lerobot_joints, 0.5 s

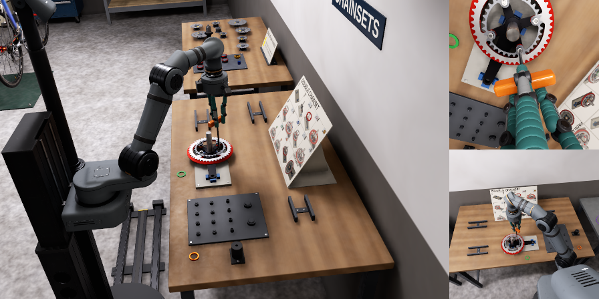R joints -5 -43 29 64 -35 106 -148, 496 302 195, 1 -3 -100, 32 95 -2, 27. Torso joints 719. Base. Camera 455 -1169 1070, 3 82 -57, 100 -8 -5
{"j1.pos": -4.5, "j2.pos": -42.5, "j3.pos": 29.5, "j4.pos": 63.8, "j5.pos": -35.0, "j6.pos": 105.9, "j7.pos": -147.6, "grip.pos": 21, "t1.pos": 718.8, "forward.pos": 0.0, "left.pos": 0.0, "turn_left.pos": 0.0}

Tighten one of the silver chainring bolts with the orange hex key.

{"j1.pos": -4.1, "j2.pos": -42.8, "j3.pos": 29.1, "j4.pos": 64.1, "j5.pos": -34.3, "j6.pos": 105.3, "j7.pos": -153.1, "grip.pos": 0, "t1.pos": 718.8, "forward.pos": 0.0, "left.pos": 0.0, "turn_left.pos": 0.0}
